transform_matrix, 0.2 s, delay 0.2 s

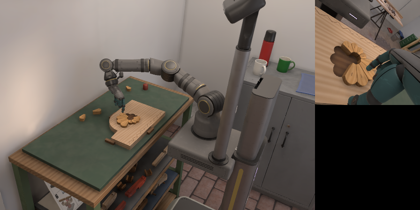R 488 123 94, 0 -1 -100, -89 45 0, 39, tips 13 3 104, 12 74 106, 5 37 62. Base. Camera -276 1209 948, 38 -76 -53, -87 -49 7
matrix: -0.450 -0.893 -0.003 0.488 -0.893 0.450 -0.011 0.123 0.011 -0.003 -1.000 0.094; gripper: 0.039; thumb: 0.013 0.003 0.104; index: 0.012 0.074 0.106; middle: 0.005 0.037 0.062
base: 0.000 0.000 0.000

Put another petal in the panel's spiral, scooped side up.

matrix: -0.748 -0.663 -0.006 0.517 -0.663 0.748 -0.005 0.127 0.008 0.000 -1.000 0.094; gripper: 0.040; thumb: 0.012 0.004 0.104; middle: 0.005 0.037 0.061
